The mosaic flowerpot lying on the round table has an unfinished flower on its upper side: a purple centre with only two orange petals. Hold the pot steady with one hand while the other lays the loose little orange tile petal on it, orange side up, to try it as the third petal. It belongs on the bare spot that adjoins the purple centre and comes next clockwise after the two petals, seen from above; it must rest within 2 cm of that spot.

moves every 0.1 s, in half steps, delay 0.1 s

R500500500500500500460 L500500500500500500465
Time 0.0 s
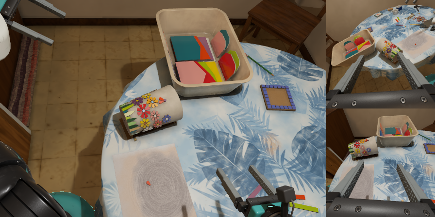C557 R560653307478548585597514518080e514644231 L442628390588547493482521404080e349648368

R490510501496504500460 L508508499496496502500
R476524504492510501461 L518522498488488501500
R461536506488516501500 L528534497480482502500
R451542505486520501500 L537544496476478504500
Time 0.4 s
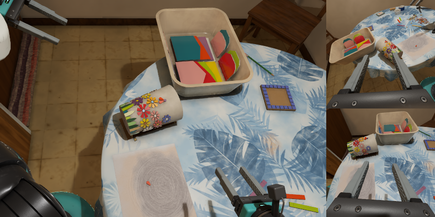C557 R555657308483552584598515510048e508648227 L446633390588548496489512401048e349650367

R447544505484522500500 L541546496474476503500
R445544505484522500500 L541546494474476503500
R443542504484520500500 L541546496474476503500
R441540502484520500500 L541546496474476503500
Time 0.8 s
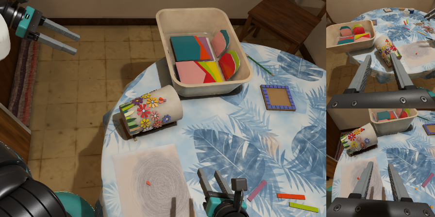C557 R542667309497562578598515492036e497653221 L455643389586550502507492401045e353653366

R441540502484520500500 L541548496474476503500
R443540502484522502500 L539548496474476503500
R447542503484522502500 L539546496474476503500
R451542505484520500500 L539546496474476503500e546536486
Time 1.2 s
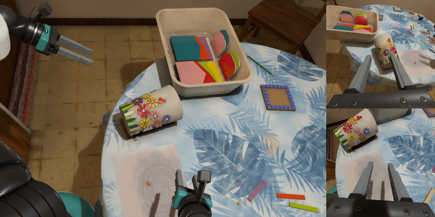C557 R530676310509572569595514474036e488656217 L463654388584553507525473407045e360660365

R459542508484520500500 L539548496474476503500
R469546509484520502500 L541550496473474505500
R478548516484522502500 L539548496473474505500
R482550522484522500500 L539546494474476503500
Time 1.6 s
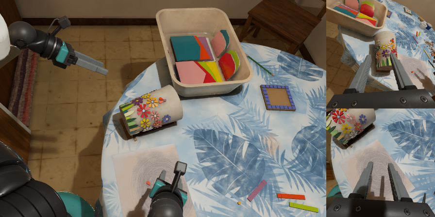C557 R523686312518580558590510457036e486659219 L472665387581558511543456421045e370667361

R475552526484520500500 L539548494474476503500
R465556525484520500500 L539548492474476503500
R456558516484520500500 L539548492474476503500
R451556503484518500500 L537548490475476506500
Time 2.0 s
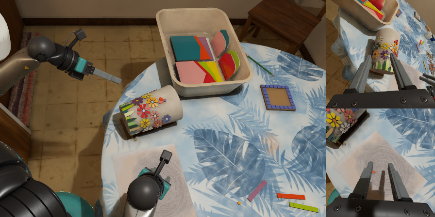C557 R516698317526586544582505443036e484667228 L481676386577562514557443441045e381673355

R458546496488514501500 L531540491479480504500
R473532493494510499500e511492495 L521528494486486503500
R481524492496506500500e583446478 L515520495488490501500
R491516491496504500500e590440483 L511512495494494501500
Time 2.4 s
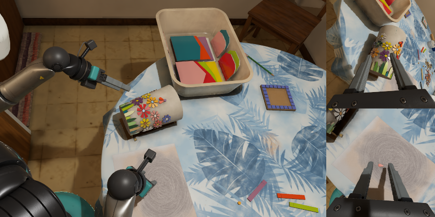C557 R509706316530588536577500436036e489665228 L486683384574566514564438456045e387675351

R499508492e543468494
L498502500500500500500
R498500500500500502500
hold
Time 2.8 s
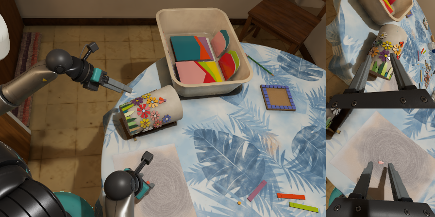C557 R508708315530589535576500435036e494661227 L487684384574566514565437457045e388675351

R500500502500500500494
R504508504e524488504 L504504502
R509520511500502500500e553468511 L510512503
R513528513e570454521 L514516503
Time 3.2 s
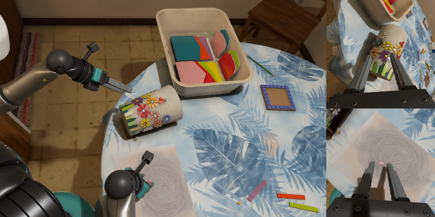C557 R509710316530589534576500434030e499658228 L488685384574566514565437456045e388675351

R511530515502502500500e579444532 L512516503
R509530513e582438542 L512520501
R507526509500502502500e572440547 L519526494
R506520499498502504500e552448539 L519530488498498500500
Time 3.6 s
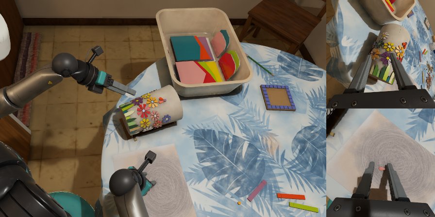C557 R511716319531589534574500433030e516646237 L491689384574566514565437457045e390676349

R507512495498502502500e528468521 L513522487
R502508496e509490507 L507514491
R498504500 L502506496
L502504498
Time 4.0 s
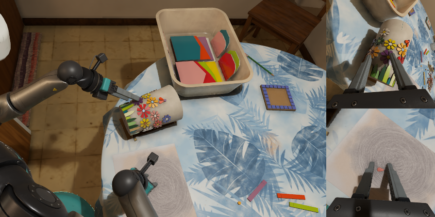C557 R512718318531589533573500432030e519642240 L493693382574566515565437458045e391677347

L500502498
hold
R500500500500500500483 L500502498
hold
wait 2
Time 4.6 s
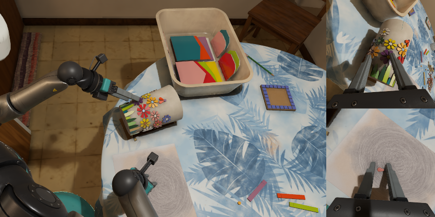C557 R512718318530589533573500432016e519642240 L493693382574566515565437458045e391677347

hold
hold
R500498500
R500492500
R500480502
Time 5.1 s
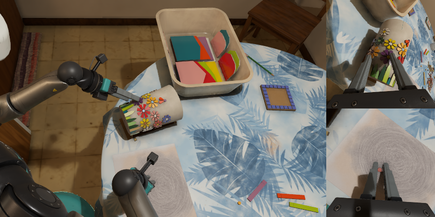C557 R512717318530589533573500432013e519642240 L493693382574566515565437458045e391677347

R499466508
R501462512
R501478508
R500494502
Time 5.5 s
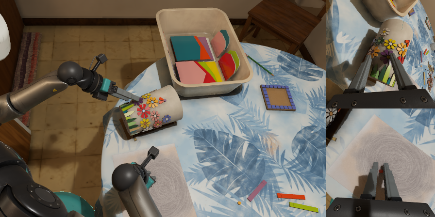C557 R512711320531589533573500432013e521640241 L493693382574566515565437458045e391677347

hold
hold
R500500502502500500517
hold
hold
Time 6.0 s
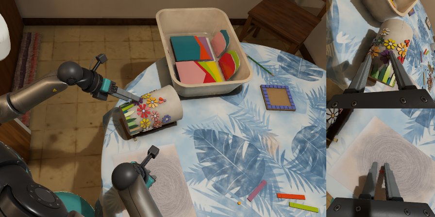C557 R512711320530589534573501432024e521640240 L493693382574566515565437458045e391677347

hold
R500506496498500500500
R497524486491502505500
R494536479489504511500
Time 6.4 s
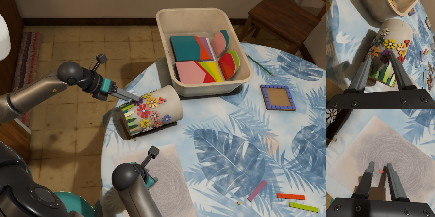C557 R512713319529590531573500432030e520641241 L493693382574566515565437458045e391677347

R495534485493502507500
R499526494496500504500
R498514498
R500506498
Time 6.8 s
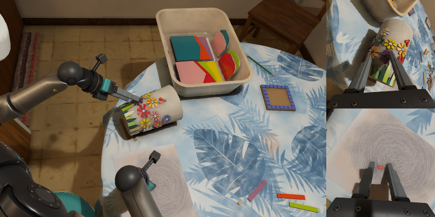C557 R511718317526593527572500431030e520642241 L493693382574566515565437458045e391677347

R500504498
hold
hold
R500502498500514500500
R500500496500526500490
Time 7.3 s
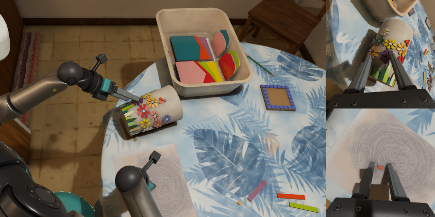C557 R511718317527593526570500428030e519643241 L493693382574566515565437458045e391677347

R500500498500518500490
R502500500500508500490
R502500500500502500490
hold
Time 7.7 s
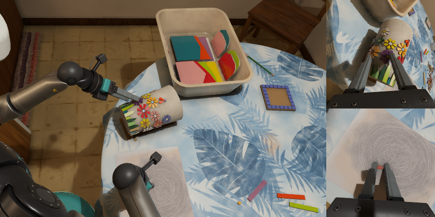C557 R511718316529593524563500422016e519645242 L493693382574566515565437458045e391677347

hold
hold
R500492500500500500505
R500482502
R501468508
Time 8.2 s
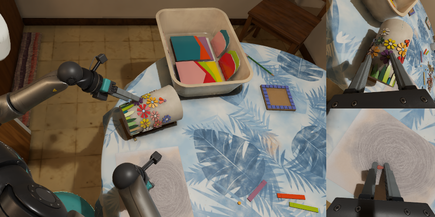C557 R511716316529593524563500423016e519644242 L493693382574566515565437458045e391677347

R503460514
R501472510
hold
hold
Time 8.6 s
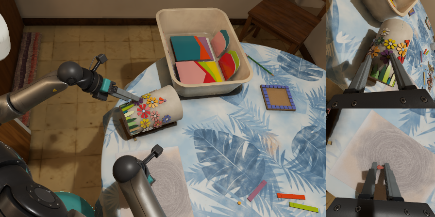C557 R511711318529593524563500423017e520643243 L493693382574566515565437458045e391677347

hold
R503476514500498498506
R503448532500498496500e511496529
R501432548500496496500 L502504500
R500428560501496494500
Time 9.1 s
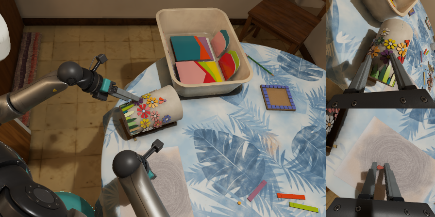C557 R512703323530592525564499423017e522643249 L493693382574566515565437458045e391677347

R501432568501496494500
R502438577501494494506
R502444581503494494500
R502450585503496494500
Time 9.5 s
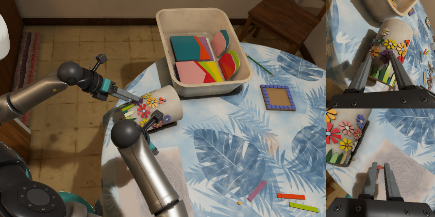C557 R512689339533590527567497426016e523645266 L493693382574566515565437458045e391677347

R501456589503496494500e499484590
R501464593503494492500e499472588
R501474595503494492500e496468584
R503482593503494494500e490468577
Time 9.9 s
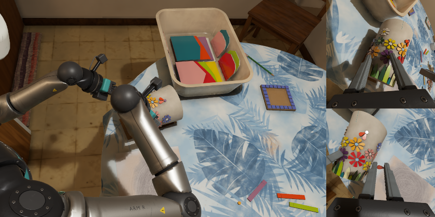C557 R512680358537588529570495429016e522640286 L493693382574566515565437458045e391677347

R502490579502496496500e486480561
R500498556502496496500
R501502530
hold
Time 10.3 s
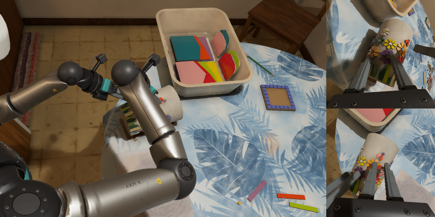C557 R512678373539587531572493431016e519637296 L493693382574566515565437458045e391677347

hold
hold
hold
R516506518
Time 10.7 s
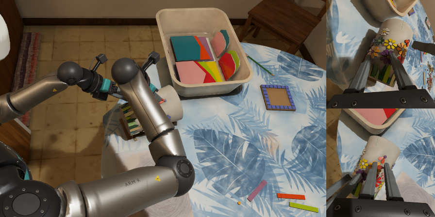C557 R512678374539586532572493431016e519637296 L493693382574566515565437458045e391677347

R533512535
R534518538
R525520529
R517520516
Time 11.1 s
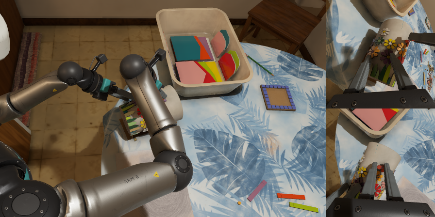C557 R518681380539587531572493431016e518637299 L493693382574566515565437458045e391677347

R505518507
R502514500
R502510500
hold
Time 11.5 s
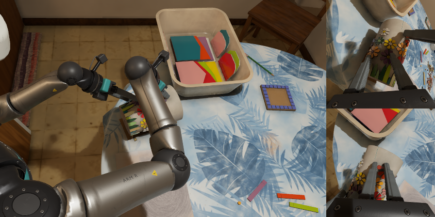C557 R520685382539587532572493431016e517638299 L493693382574566515565437458045e391677347

hold
R502504498500502500510
R502504498500502500508
hold
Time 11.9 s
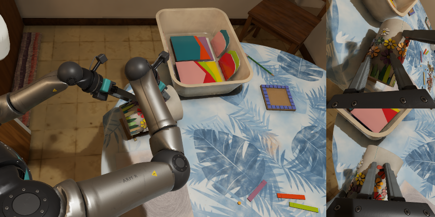C557 R520685382539586532571494430024e517639299 L493693382574566515565437458045e391677347

R500500500
R500496500
R500488500
R498474500 L498500502
R494460497 L493492507
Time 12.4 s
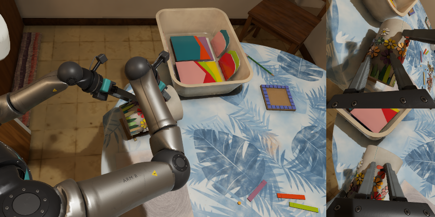C557 R520683382539586532571493430024e518637299 L493693382574566514565437458045e391677347

R487440491 L485476513
R478418482 L473460509502500500500
R472416477e514456505 L464452502
R474424479e514450505 L456444502
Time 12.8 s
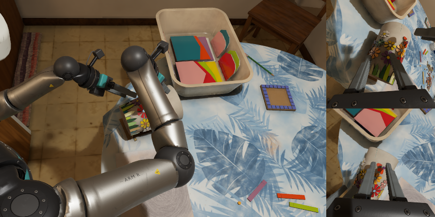C557 R516669379539586532572494430024e520630300 L489687383574566515565437457045e388676350

R481448486e507462507 L456442502
R493476493 L462448502
L474464501
hold
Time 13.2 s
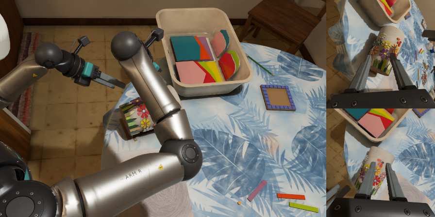C557 R513659376539586532571493430024e521626301 L480675384574566515565437457045e384674353

L498498500
hold
L500500500
hold
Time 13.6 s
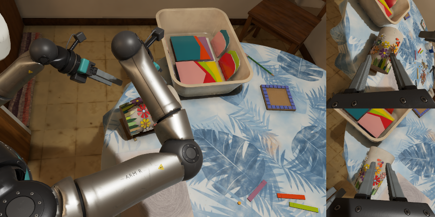C557 R513659376539586532571493430024e521626301 L479674383574566515565437457045e384674354

hold
hold
hold
hold
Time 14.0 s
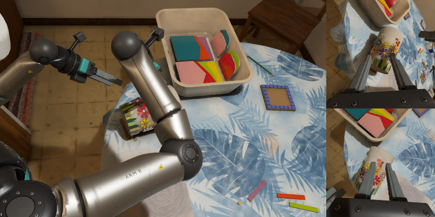C557 R513659376539586532571493430024e521626301 L479674383574566515565437457045e384674354

hold
hold
hold
hold
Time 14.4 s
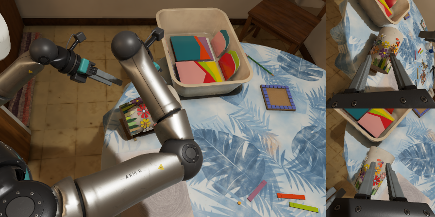C557 R513659376539586532571493430024e521626301 L479674383574566515565437457045e384674354

done
